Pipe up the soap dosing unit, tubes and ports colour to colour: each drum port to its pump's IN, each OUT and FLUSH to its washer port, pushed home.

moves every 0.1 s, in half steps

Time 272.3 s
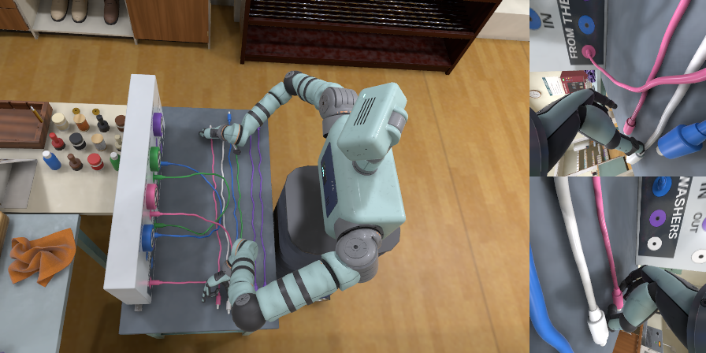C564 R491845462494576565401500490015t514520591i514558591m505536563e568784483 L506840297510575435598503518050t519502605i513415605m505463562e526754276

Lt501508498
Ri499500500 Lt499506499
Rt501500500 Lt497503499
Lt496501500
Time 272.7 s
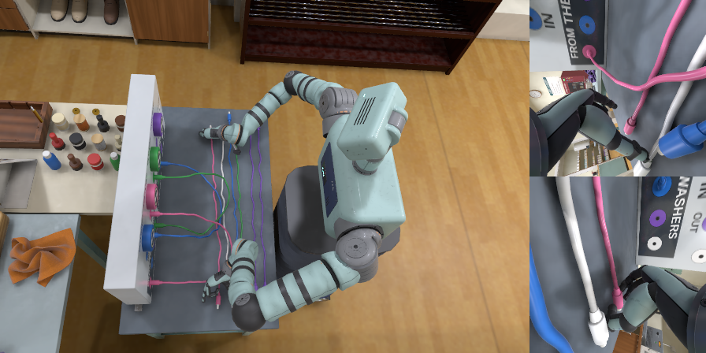C564 R491845462494576565401500490015t514520591i514558591m505536563e568784483 L506840297510575435598503518058t519510603i513415605m505463562e526755276

Ri500499500 Lt495497501
Lt496497501
L502498499t497497501
Li500503500
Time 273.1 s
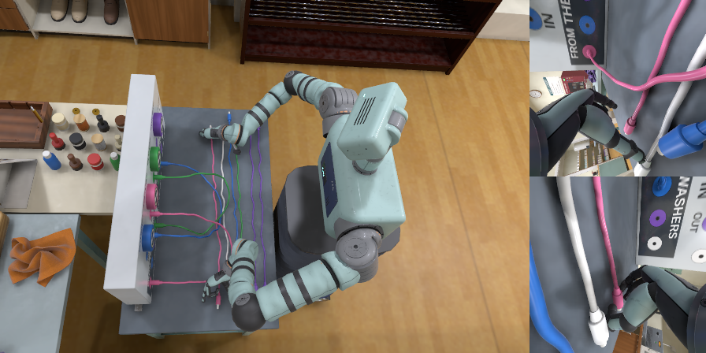C564 R491845462494576565401500490014t514520590i514558591m505536563e568784483 L506840297510575435598503518056t513508604i513415605m505463562e526755276

L504504499500504500500t500495500i500508494e497500503
L503510497500506500500t500492496i500512488
Rt502501500 L505508496501508497500t500489491i500511487
L505504496501508497500t499489487i500510491
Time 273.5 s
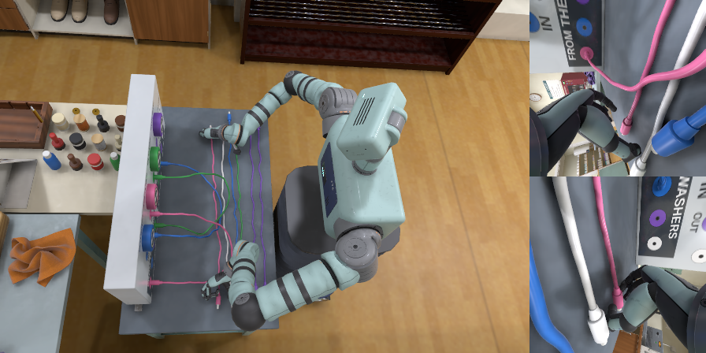C564 R491845462493576565401500490014t514520590i514558591m505536563e568785483 L506842296507575435599502514040t513498601i513429595m505463562e526755276

L505504496500508500500t500489489i501510497
Rt501500501 L505504496500508500500t500489493i501510499
Rt501500501i500501500 L505504496499508498500t501490497i501505500
L505502496501508497500t501495499i501504500
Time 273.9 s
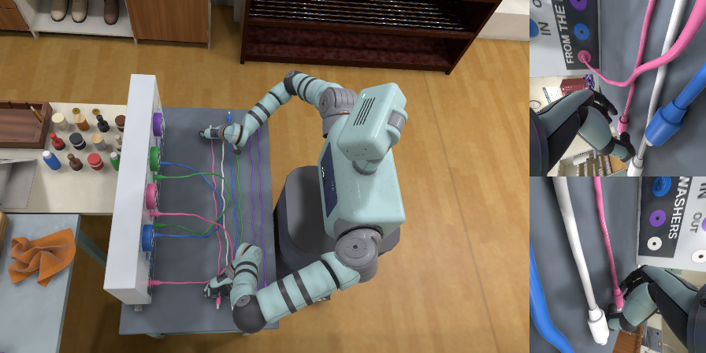C564 R491845462493576565401500490014t514521590i514558591m505536563e568785483 L507843296505575434600502509023t513486591i514439592m505463562e527755275

L503502497502508499500i500502500
L502500495500508500500t500499500
Ri500499500 L505498496499508498500t500498500
L503498497499508498500t499500500i500501500
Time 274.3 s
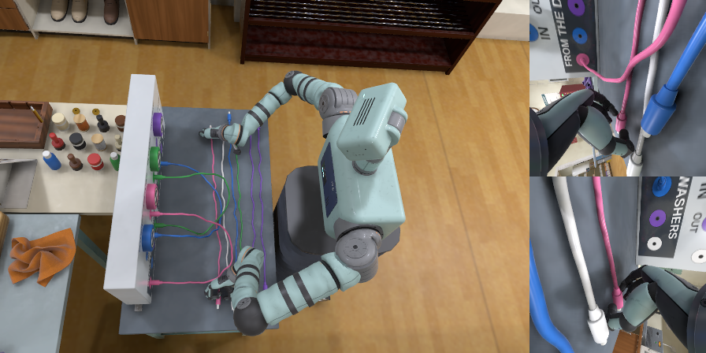C564 R491845462494576565401500490014t514521591i514559592m505536563e568785483 L507844295501575434600500502017t514482590i514442592m505463562e528755274

Lt500497499i501504498m500500499
L502500499500502500500t500499500i500501500m500500501
Lt501496499i501503499m500500499
L502500499t500499501i499498501m500500501
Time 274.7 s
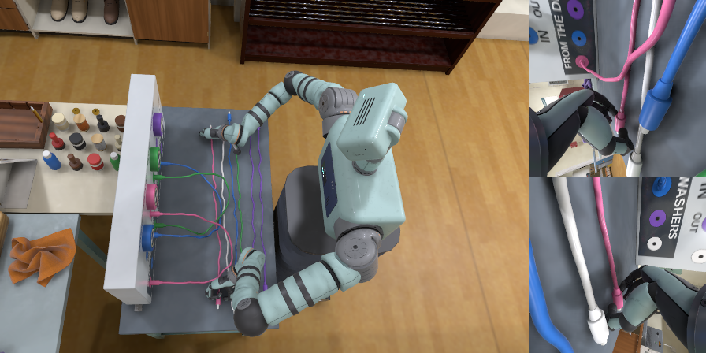C564 R491845462494576565401500490014t514521591i514558591m505536563e568785483 L507844295500575434600500499014t514480590i515444591m505463562e528755273

L502502499
L502502499
Li500499500
hold
hold
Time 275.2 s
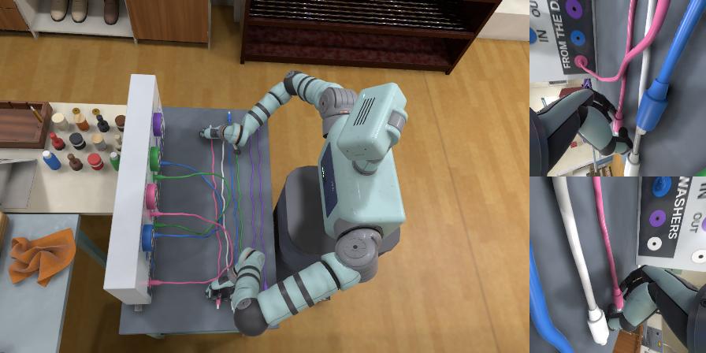C564 R491845462494576565401500490014t514521591i514558591m505536563e568785483 L507845294500575434600500499014t514479591i514442591m505463563e528755274

R502500495t501505500i501495500e495498498 L501502502t501495499i501505500
R503500490 L501504504
Rt501504500i501495500 Lt501495500
Ri500495500 Li500505500
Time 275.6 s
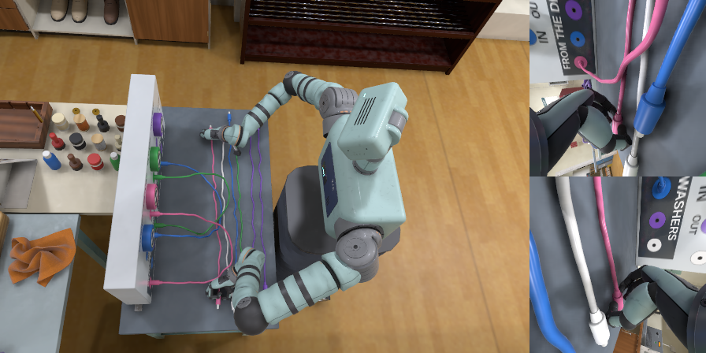C564 R491845460493575565401500490008t514525591i515554591m505536563e568785482 L507845295499575434600500499008t514475590i515446591m505463563e528756274

Rt500502500i500495500
Ri500495500 Li500505500
Rt500500499i500498499m500500499 Lt500500499i500502499m500500499
Rt501504497i501495497m500500498 Lt501496497i501505497m500500497
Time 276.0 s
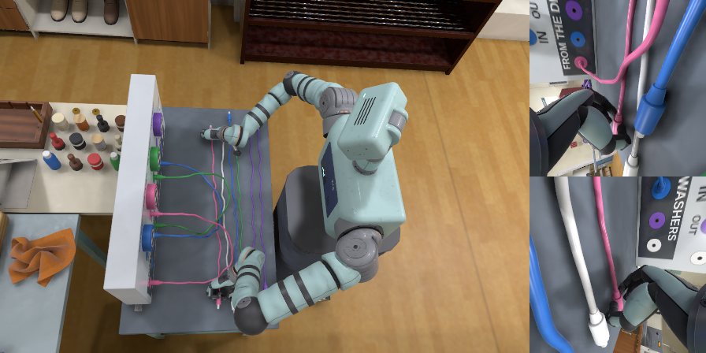C564 R491845460493576565401500490006t514525590i515551591m505536562e568785482 L507845295499575434600500499006t514474590i515449591m505463562e528756274

Rt502509496i502491495m500500497 Lt501491495i502509495
Rt502510495i502491495m500500497 L504498499m500500497
R503492497t501510496i502490495m500500497 L504492499t501490497i502510496m500500497
R503482497m500500497 L503482501
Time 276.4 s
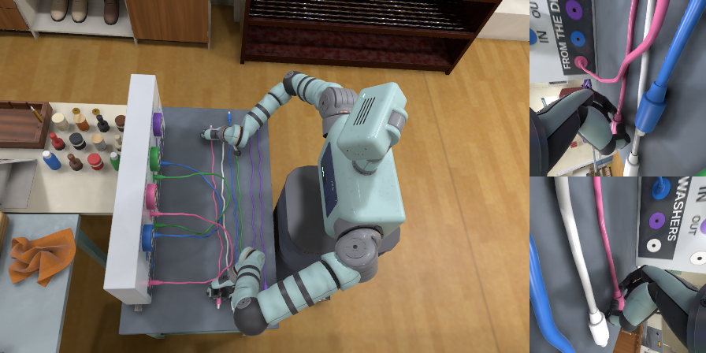C564 R491844460493576565401500490004t515527589i516550591m505537559e568785482 L507845295500575434600500499004t514473589i516450591m505463558e528755274

R501468497t501508497i501491496 L501468504t501494498i501507497m500500497
R502460495t500504499i500494498m500500497 L501460504t501497499i500504498
R503470497t500503499i500495498 L503472501m500500497
R502488499i501495498m500500498 Le495490504
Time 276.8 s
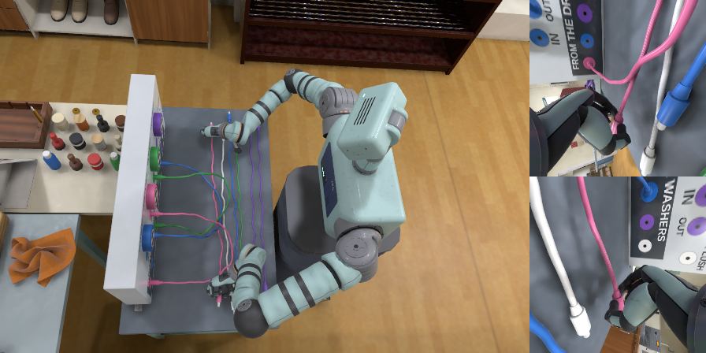C564 R491838460493576565401500490004t514526590i515550591m505537555e568783484 L507839296500575434600500499004t514473590i515450591m505463555e528751272

Rm500500498 Lm500500498
L500498500
hold
Rt501504499m500501499 Lm500499499
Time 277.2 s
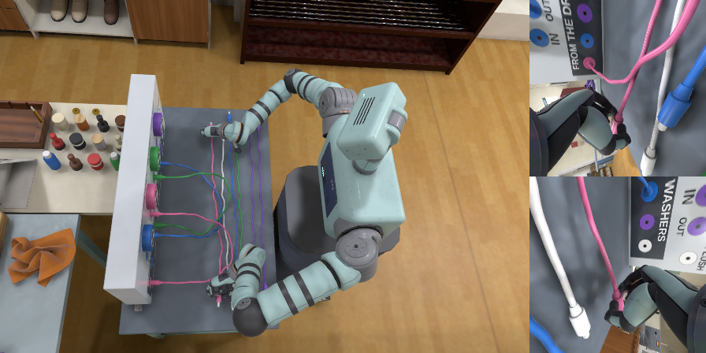C564 R491839460494576565401500490005t514526590i515550591m505537554e568783484 L507839296500575434600500499005t514474590i515450591m505463554e527751273

hold
hold
hold
R502452495500486500500 L499458503502514499500
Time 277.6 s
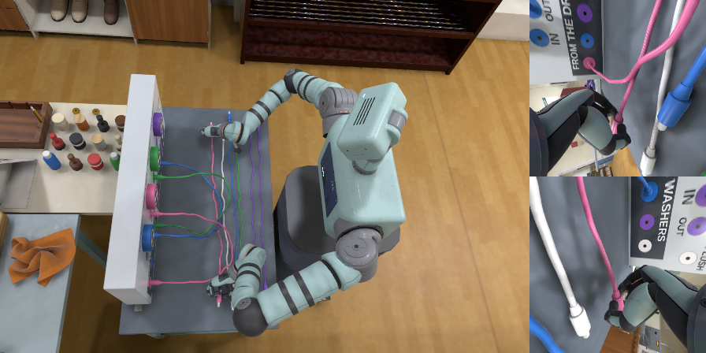C564 R491837459493576565401500488005t515526590i515550591m505538553e568783484 L507838296499575434600499498005t514474590i515450591m505462553e527751273

R504408492499474498500e499434545 L496418506502528499500
R506394492497470499500e499416549 L498404505502532499500i501505498
R505396490497468499500t500506498i501494497 L496406506501532497500t501494498i501506497
R503400480499466498500t500507497i501493496 L489412510501532497500t501493497i501507496e521416471
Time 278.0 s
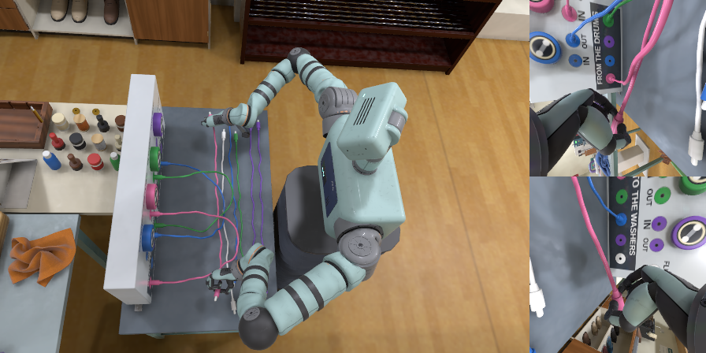C564 R491818458480576561405501468005t515526590i515550591m505538553e569767494 L505820298485576437597499476005t515473590i515450591m505462553e530733265

R499410467499466496500t501508497i502492496 L483420517502532499500t501492497i502508496e522418477
R490428444497466497500t501509496i502491495 L479432531502532499500t501491496i502509495
R487446424497466499500t501510496i502490495 L478444546501532497500t500495498i501506497
R485462412499466498500 L477460561501532497500t500497499i500504498
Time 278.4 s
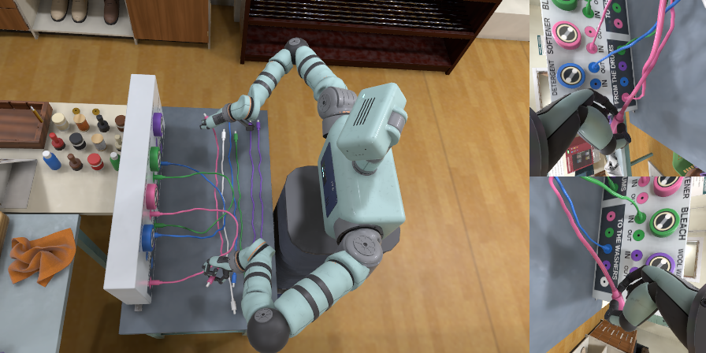C564 R488801443465578552418502442004t515527590i516549591m505538553e564757496 L500804307470577444587498450005t515473590i516450591m505462553e533719263

R483474404499468498500t501511496i501489494 L478472574502532499500e483478529
R482478402497468499500 L480478580504532499500t500496499e479480537
R484478404497468497500 L480480581503532497500t501494498i501505497e480480539
R484478404497468497500 L478480582502532499500t501493497i501507497e480482539
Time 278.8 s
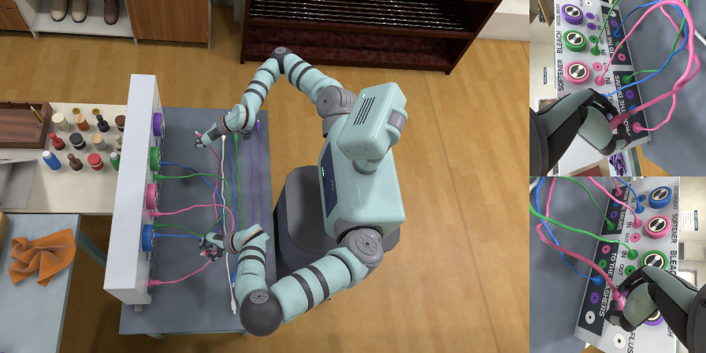C564 R484797421455579542435503424004t514527590i515549591m505538553e552762488 L494800325459579454572497430005t515473590i516450591m505462553e529714271

R483478404497468499500 L474480582504534499500t501492496i501508496e483486542
R481482405497468499500 L472480582504534499500t501491496
R480496409497466499500 L472482582504532499500t502490496i502509495
R477520423497464499500 L471480580504532499500
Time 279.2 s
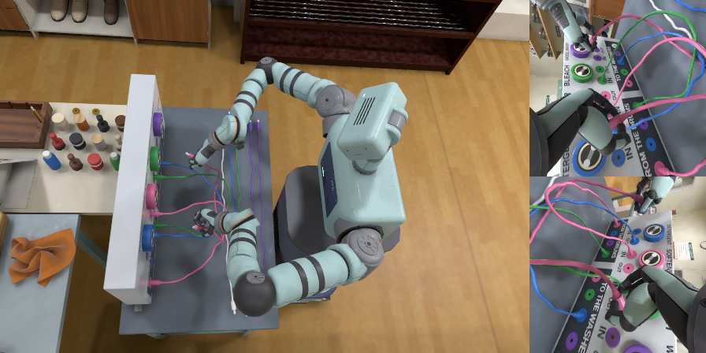C564 R479795403448580530453503412004t514527590i515549591m505538553e540765477 L488796341450580465555497416004t515473590i515451591m505462553e525711281

R472546440495466498500 L469480579504534499500t502489496i502510495e490484542
R469568456495468498500 L466488576504534499500e488490545
R468582469497468499500 L461498569501532497500e486506539
R466588476497468499500 L453510557502532499500e484520533
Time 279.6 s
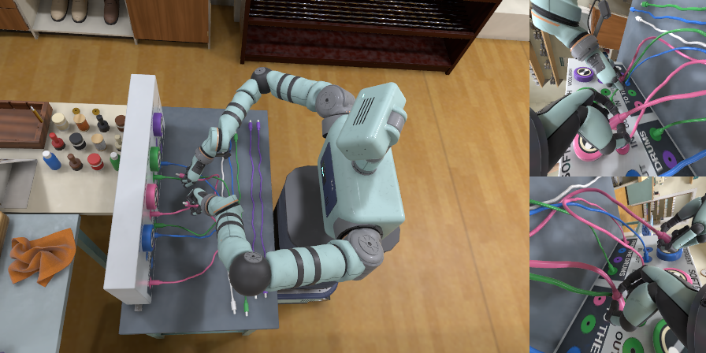C564 R471812390443581513480502402004t514527590i515549591m505538553e537770471 L478795361444581481529498404003t515472590i517451591m505462553e523709291

R466590476497468499500 L445526547504532499500
R467590474497468499500 L437536538504532499500
R465586474497470499500 L435542527504530499500
R460558478498482501500 L442530515502520499500
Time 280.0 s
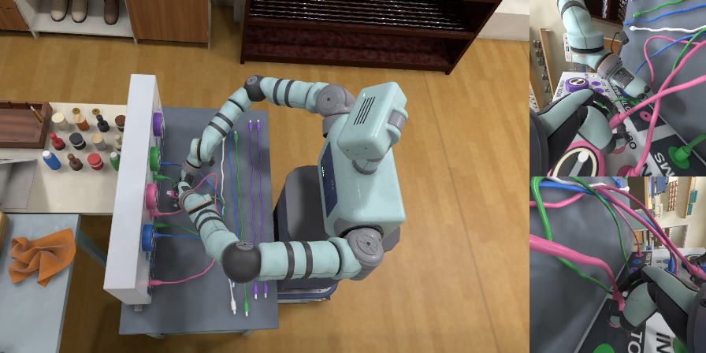C564 R462831384443582498503500400004t514527590i515549591m505538553e531770462 L464803370443582496506499400003t515472590i517451591m505462553e519718299

R460528483501494502500t502510496i502490495 L453516504502508499500
R478508491t502509497i502491496m500500499 L477506500
R497500497t502510496i502490495 L495500498
Rt502511495i501489494 Lt502491496
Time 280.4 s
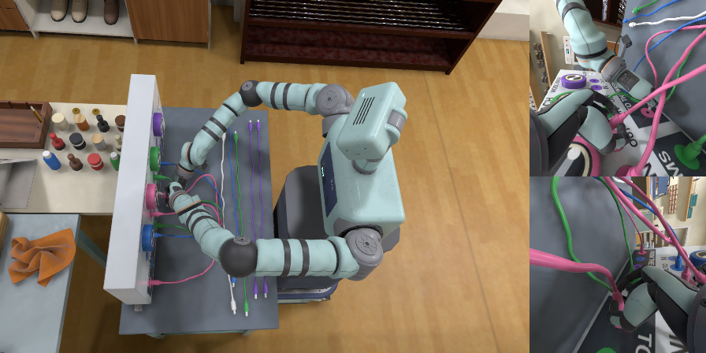C564 R458833383443582498504500400004t514527590i517549591m505538552e527770456 L459804370443582498504500400003t515472590i517451591m505462553e518721302

Rt502512495i501489494 Lt502495498i500506497
Lt501496499i499505498
Ri500489494
Rt503510496i495492496 Lt501495498
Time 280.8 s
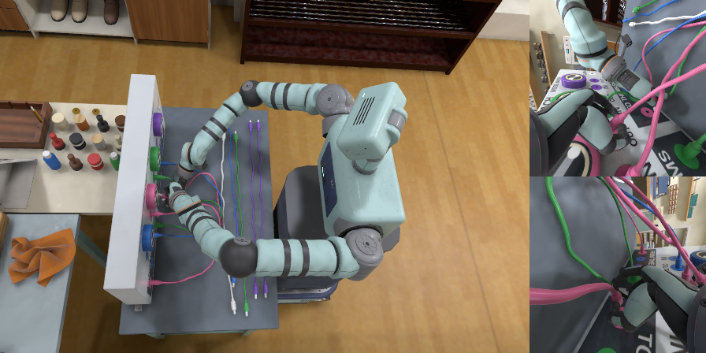C564 R458833383443582498504500400002t512528590i523547591m505538552e527770456 L459804370443582497504500400005t515474591i515451591m505462553e518721302

Rt503506497i493496498
Rt503505498 L504498499
hold
L501498497
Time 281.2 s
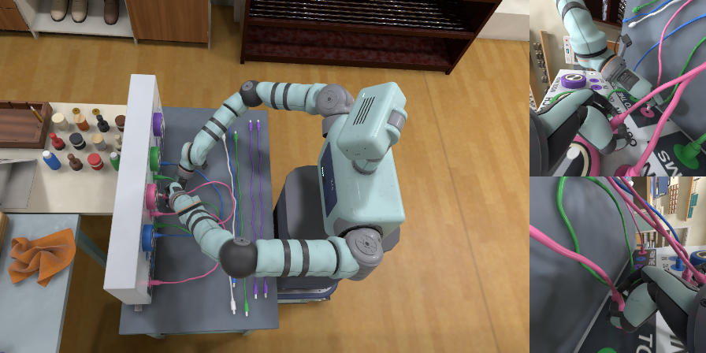C564 R458834383443582498504500400005t513526591i515549592m505538552e528770456 L459805370443582497504500400005t515474590i515451591m505462553e518721302

hold
hold
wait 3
R500500500 L492514501
R498504501 L484530504
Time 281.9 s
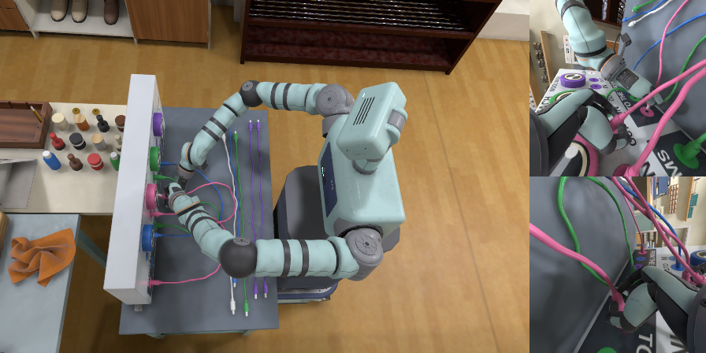C564 R458834383442582498504500400005t514526591i515549592m505538552e527770456 L458806370443582497504500400005t515474590i515451591m505462553e517723303

R497502499 L484526502t500494498
R495498498 L485510499t500493497i501506497
R493496498 L489502500t500494498i501505498
R493496498 L490498497
